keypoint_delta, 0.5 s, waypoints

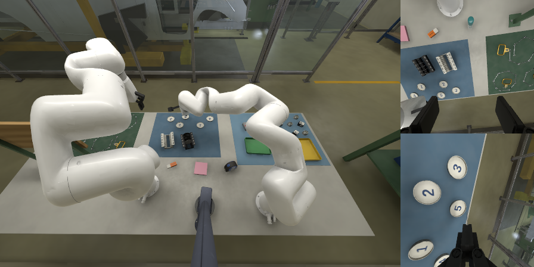R -108 672 671, -13 84 53, -20 -54 82, 0. L -336 463 491, 0 100 0, -99 0 14, 89. Camera 795, 0 82 57, 100 0 0

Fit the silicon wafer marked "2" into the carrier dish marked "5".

R498555513494488518495485516 L500500500500500500500500500
